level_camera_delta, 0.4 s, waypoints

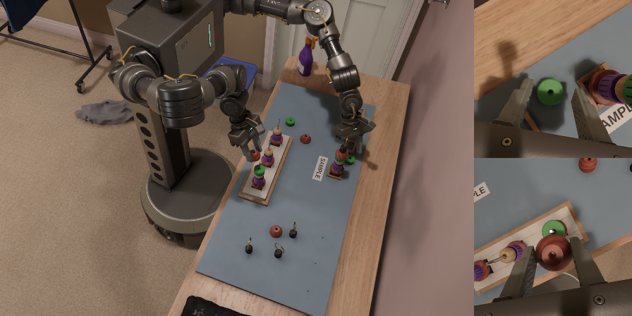R 55 1029 773, 30 93 -22, -59 0 -81, 40. L 421 1163 880, 17 91 -38, -91 0 -40, 47. Camera 1236, 0 81 59, 100 0 0

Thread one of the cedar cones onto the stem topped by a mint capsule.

R517505487500500500494 L500510500
